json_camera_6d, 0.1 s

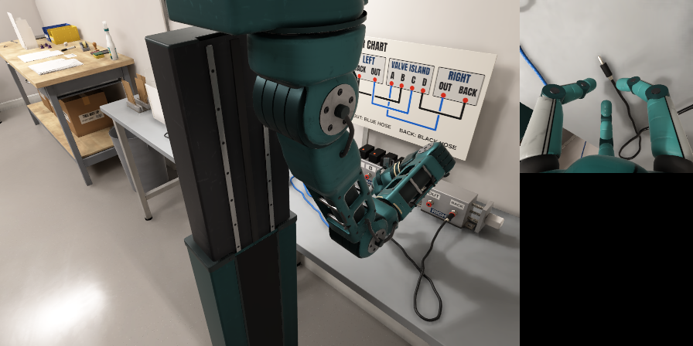R 341 120 963, 2 76 65, 80 38 -47, 35, tips 0 -26 153, 22 13 153, -22 13 153. Base. Camera 1575, -7 -83 -55
{"arm": {"position": [0.341, 0.120, 0.963], "rotation": [0.604, -0.525, 0.600, 0.797, 0.380, -0.470], "gripper": 0.035, "thumb": [0.000, -0.026, 0.153], "index": [0.022, 0.013, 0.153], "middle": [-0.022, 0.013, 0.153]}, "base": [0.000, 0.000, 0.000]}

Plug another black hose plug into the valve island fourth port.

{"arm": {"position": [0.339, 0.122, 0.965], "rotation": [0.597, -0.524, 0.607, 0.802, 0.377, -0.463], "gripper": 0.035, "thumb": [0.000, -0.026, 0.153], "index": [0.022, 0.014, 0.152], "middle": [-0.022, 0.014, 0.152]}, "base": [0.000, 0.000, 0.000]}
